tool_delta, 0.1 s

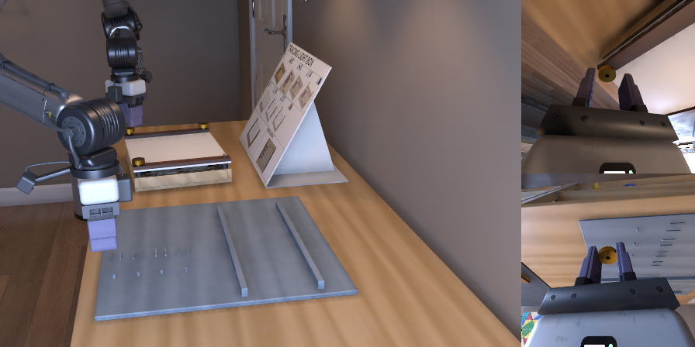R -248 415 976, 0 100 -1, -28 1 96, 27. L -349 421 1755, 0 100 0, 83 0 -56, 39. Base. Camera 521, -1 31 95, 100 3 0

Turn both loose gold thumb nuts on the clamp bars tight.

R474543497499500480475 L501500500 B500500500
